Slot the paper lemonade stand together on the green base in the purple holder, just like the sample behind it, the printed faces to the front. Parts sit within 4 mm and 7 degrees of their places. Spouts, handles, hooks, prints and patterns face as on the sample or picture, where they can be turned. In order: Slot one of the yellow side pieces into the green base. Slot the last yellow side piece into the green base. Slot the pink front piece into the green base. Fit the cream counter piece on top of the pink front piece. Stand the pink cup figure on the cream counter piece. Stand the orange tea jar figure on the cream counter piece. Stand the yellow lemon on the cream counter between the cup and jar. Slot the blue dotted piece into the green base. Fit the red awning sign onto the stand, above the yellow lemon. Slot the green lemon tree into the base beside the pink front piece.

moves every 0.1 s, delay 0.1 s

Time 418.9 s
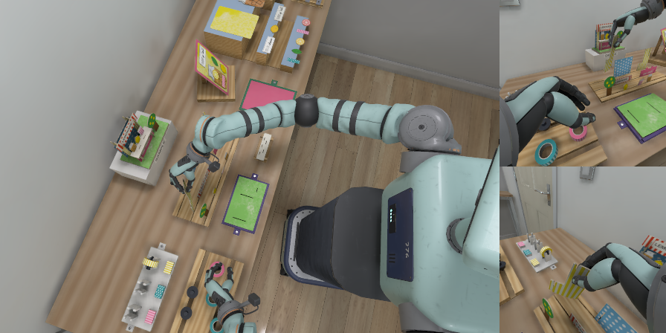C574 R453698297503583444401497490000t513533604i518544605m503546605e541683352 L481709242519576561595500470015t512474605i518447605m504447605e540679149

R523494498493484506500
R523499497493484505500
R523503497494484505500
R522506497494483506500
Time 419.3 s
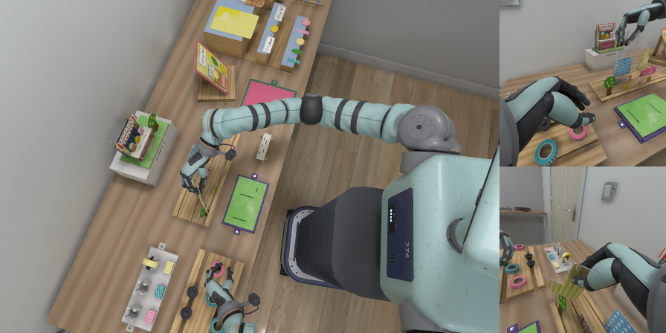C574 R464695295511577438408484464000t513533604i518544605m503546605e546687355 L481709242519576561595500470015t512474605i518447605m504447605e540679149

R521509497494483506500
R520513497494484506500
R519515497494484506500
R518516498494484505500
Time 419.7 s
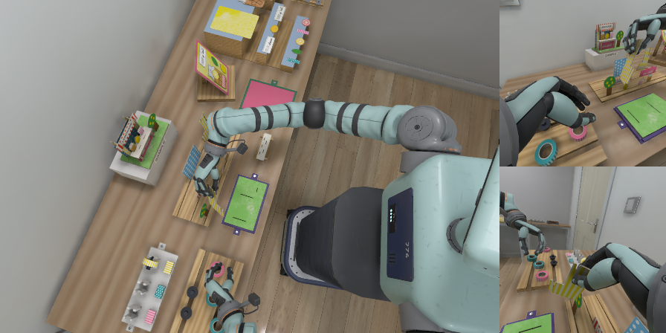C574 R473699294520573435421472445000t513533604i518544605m503546605e550693354 L481709242519577561595500470015t512474605i518447605m504447605e540679149

R518518498494484505500
R518520497494484506500
R517522497494485506500
R516523498495486505500
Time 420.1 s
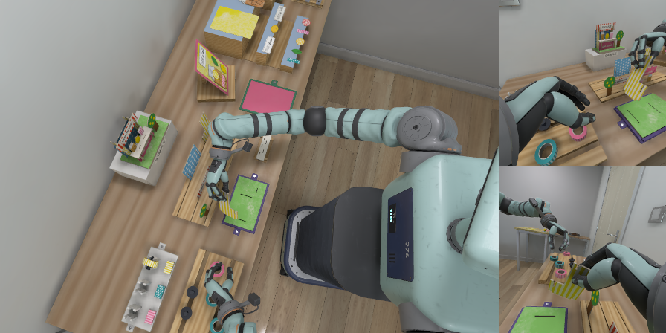C574 R480706293528570434437462432000t513533604i518544605m503546605e551697350 L481709242519577561595500470015t512474605i518447605m504447605e540679149

R514521498496487505500
R509516499497491504500
R505509499499495502500
R503503500
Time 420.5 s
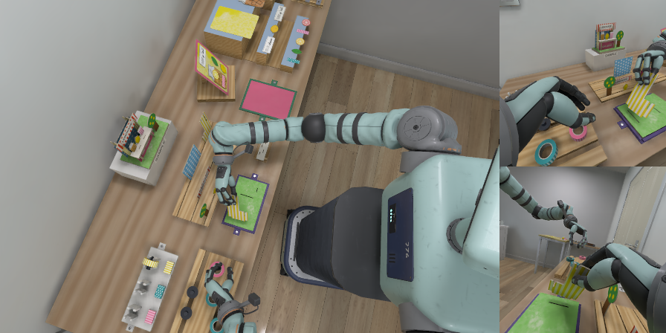C574 R487717291536567435457451425000t513533604i518544605m503546605e551699345 L481709242519577561595500470015t512474605i518447605m504447605e540679149

hold
Rt500504499
hold
hold
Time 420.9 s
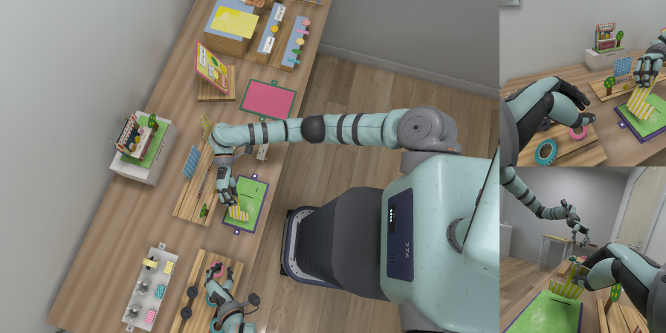C574 R487718291537567436458451424000t513533604i518544605m503546605e551699345 L481709242519577561595500470015t512474605i518447605m504447605e540679149

hold
R501499501
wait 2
R502500501499500501500
R502503502498501501500
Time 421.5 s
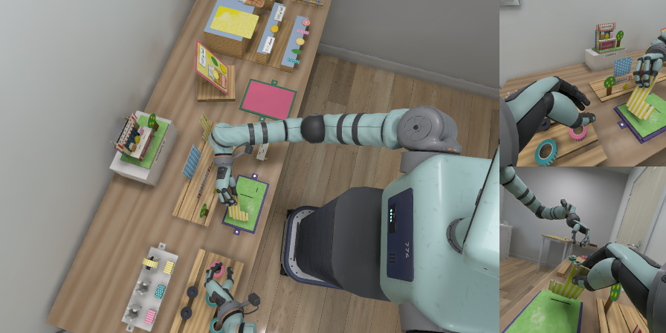C574 R487718292537567436458451424000t513533604i518544605m503546605e550699345 L481709242519577561595500470015t512474605i518447605m504447605e540679149

R501504502498501501500
R501504502498500501500
R502502502499500501500
R503501503
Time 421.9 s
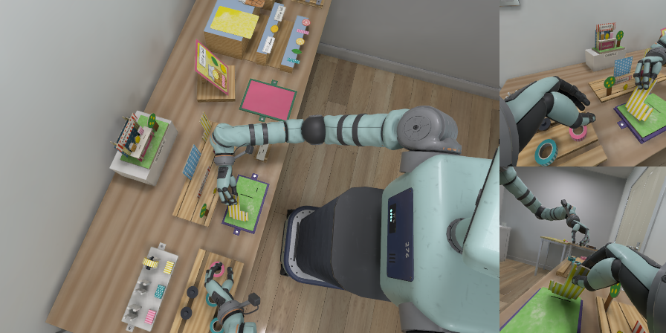C574 R487721292536566434458448426000t513533604i518544605m503546605e551700344 L481709242519577561595500470015t512474605i518447605m504447605e540679149

R503501504
R502501504501500500500
R500498498506500498500
R499494492512500496500
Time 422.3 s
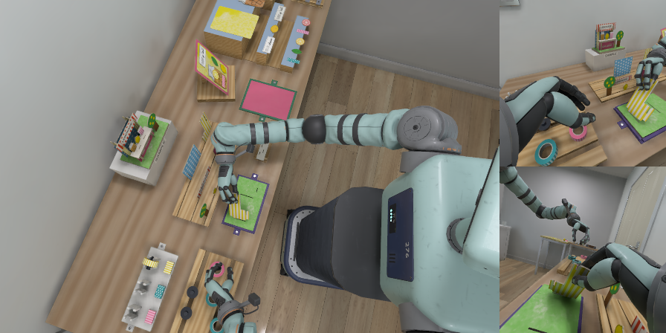C574 R488722293536567435458450425000t513533604i518544605m503546605e552700345 L481709242519577561595500470015t512474605i518447605m504447605e540679149

R497492489515500496500
R497492488515500496500
R497493487515500496500
R497495487515500495500
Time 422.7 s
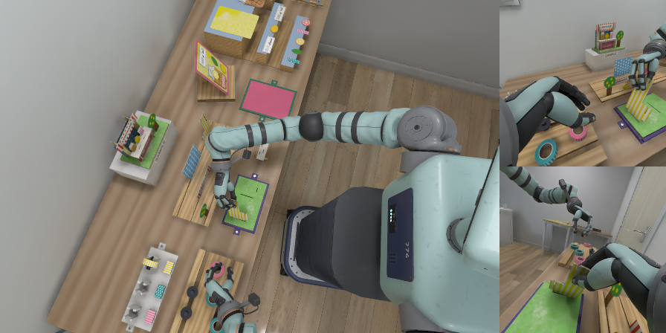C574 R486720289540576449456467417000t513533604i518544605m503546605e548696345 L481709242519577561595500470015t512474605i518447605m504447605e540679149

R496496487514500496500
R497497488513500497500
R499498490511501498500
R500498492508501500500
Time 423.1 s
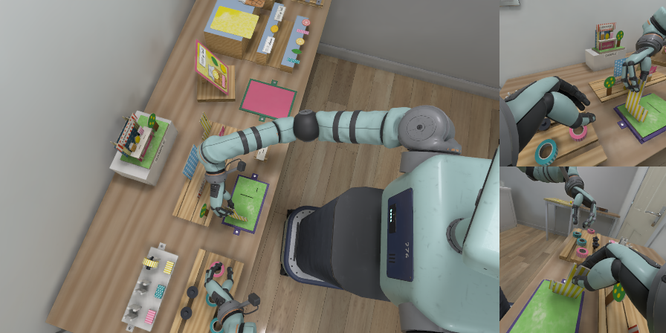C574 R484719284546583468454491412000t513533604i518544605m503546605e542690343 L481709242519576561595500470015t512474605i518447605m504447605e540679149

R502499496504500502500
R504499499502500504500
R505499500501500504500
R505498499501500504500
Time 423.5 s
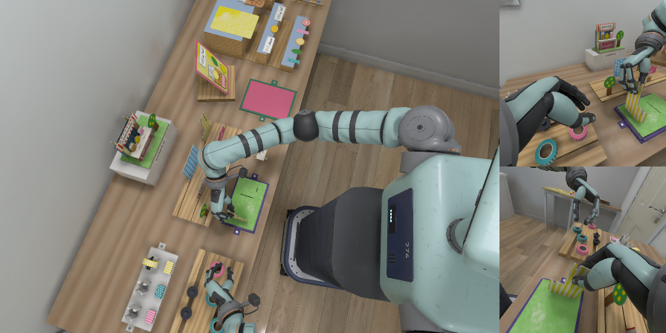C574 R485719282542587473454496411000t513533604i518544605m503546605e542690343 L481709242519576561595500470015t512474605i518447605m504447605e540679149

R505499499501500505500
R505499499501500505500
R504498500
hold
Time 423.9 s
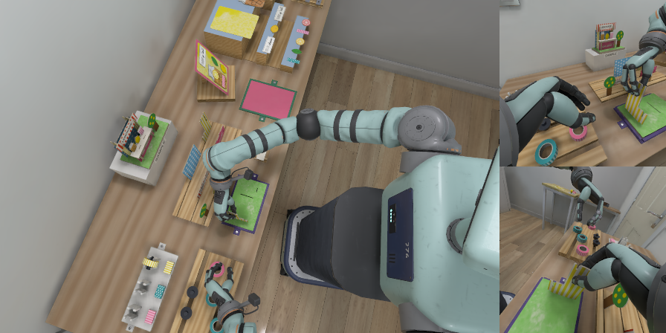C574 R486719281536590475454494411000t513533604i518544605m503546605e544692345 L481709242519576561595500470015t512474605i518447605m504447605e540679149

hold
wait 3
R502499500
R502499500501500501500
R502499501
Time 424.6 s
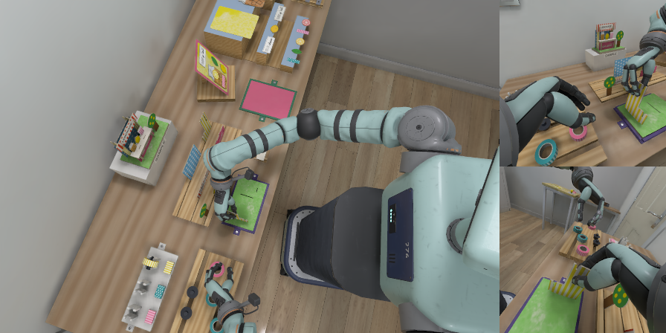C574 R486719281537590475454494411000t513533604i518544605m503546605e544692345 L481709242519576561595500470015t512474605i518447605m504447605e540679149

R502499501500500501500
R502499500
R502499500500500501500
R502499500
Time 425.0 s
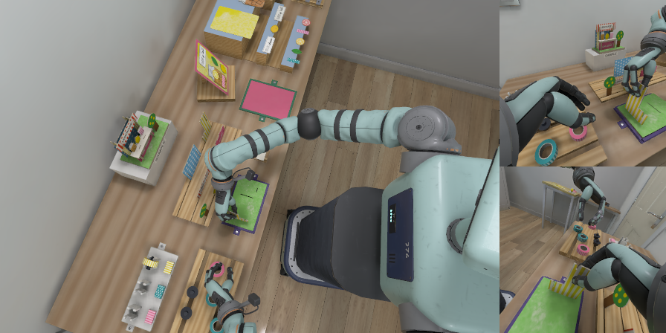C574 R487720281535590476454494411000t513533604i518544605m503546605e545692345 L481709242519576561595500470015t512474605i518447605m504447605e540679149

R502499500500500501500
hold
Rt501503499i500498499
Rt500501500i500499500m500499500
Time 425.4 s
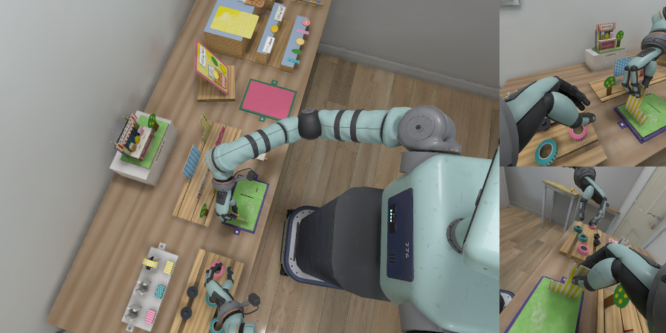C574 R487720281534591476454494411000t513533604i518544605m503546605e545693346 L481709242519576561595500470015t512474605i518447605m504447605e540679149

Rt500499500i500501500m500501500
R502499500t500499500i500501500m500502500
Rt500498500i500502500m500503500
Rt500497500i500503500m500503500
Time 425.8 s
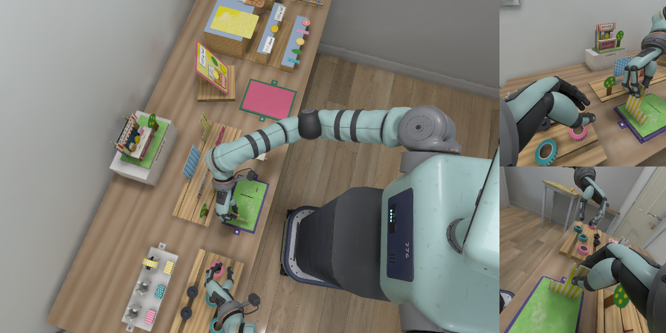C574 R487720281534591476454494411001t512532604i518545606m503547605e545693346 L481709242519576561595500470015t512474605i518447605m504447605e540679149

Rt500494500i500507500m500506500
Ri500507500m500504500
Rm500503500
hold
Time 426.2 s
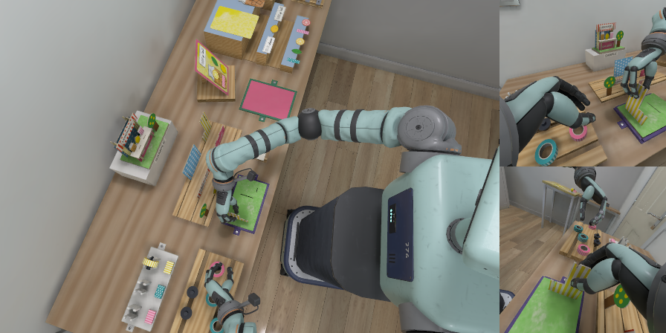C574 R487720281534591476454494411009t512528604i518549606m503551605e545693346 L481709242519576561595500470015t512474605i518447605m504447605e540679149

hold
hold
R499493501
R498486502
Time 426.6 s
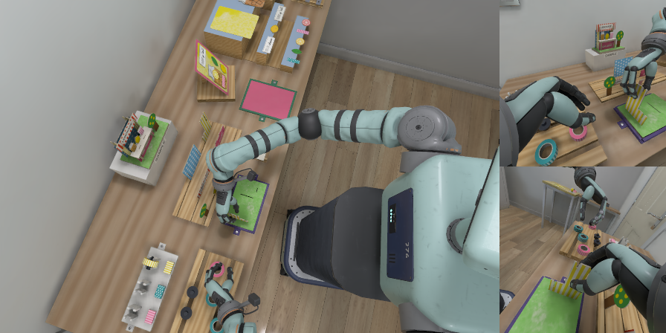C574 R487720281534591476454494411014t512526604i518553606m503553605e545693346 L481709242519576561595500470015t512474605i518447605m504447605e540679149

R496479503
R495474504
R492472510501504500500
R490474518501508500500
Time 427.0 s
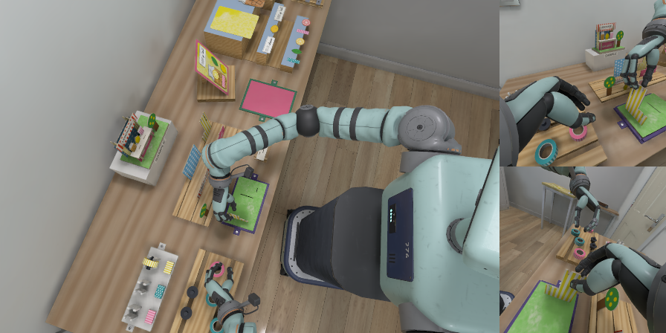C574 R485712282534591476454494411015t512526604i518553606m503553605e543688347 L481709242519576561595500470015t512474605i518447605m504447605e540679149

R488480530500512499500
R487487540500515498500
R488493542500517498500
R490497541501518498500
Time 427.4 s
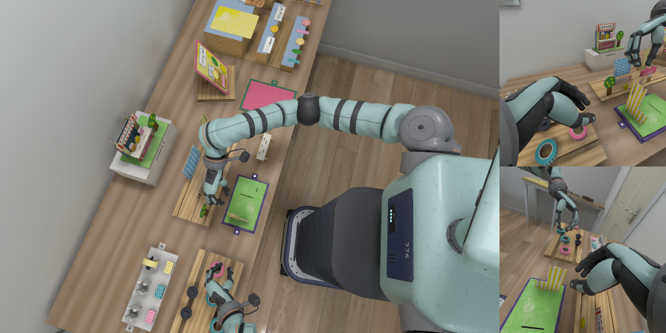C574 R479704294531590471439495421015t512526604i518553606m503553605e543683354 L481709242519576562595500470015t512474605i518447605m504447605e540679149

R492498538501517498500
R493498536501517498500
R493499535501517498500e510500513
R493499534501517498500e510500511
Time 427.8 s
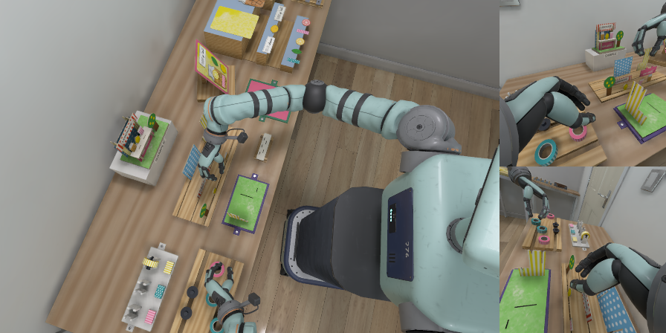C574 R475703309526590465423498437015t512526604i518553606m503553605e549682363 L481709242519577561595500470015t512474605i518447605m504447605e540679149

R494499534501518498500
R494498534501518498500
R494499533501517498500
R494499533501517498500
